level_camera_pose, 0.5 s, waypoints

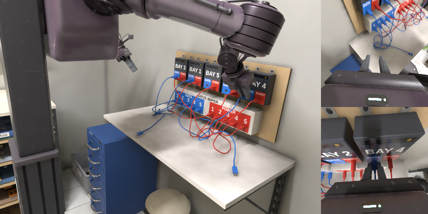R 349 235 904, 53 76 37, 60 -3 -80, 15. L -131 213 1264, 61 79 -9, -14 0 -99, 26. Base. Camera 453, 2 31 95, 100 -5 0
R587559476553576537560497420015 L467553566561579491486500401026 B500500500

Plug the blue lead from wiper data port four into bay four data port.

R590559478554575538560498420000 L468553566561579491486500401026 B501500500
